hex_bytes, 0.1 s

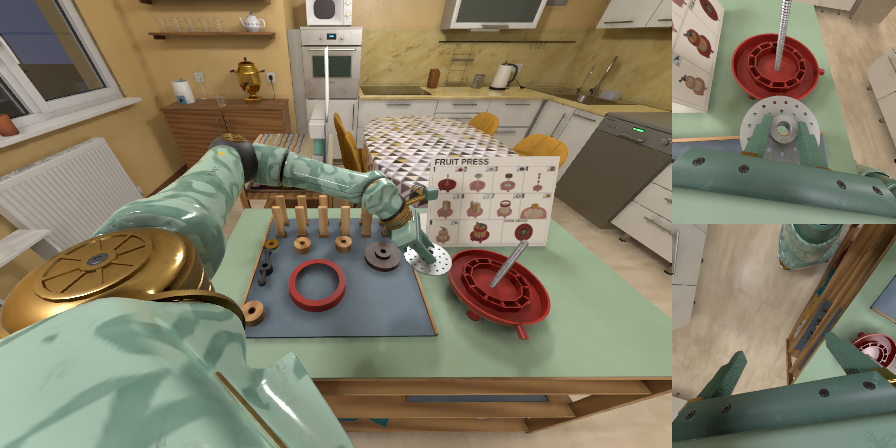R 413 186 -91, 0 100 0, -65 0 76, 110. L 227 404 375, 68 71 -16, -23 0 -97, 35. Base. Head 50 40. Camera 564, 0 64 77, 100 0 0

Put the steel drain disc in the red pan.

8008008008008008000009287E582788A7F9774C6D800800800800800
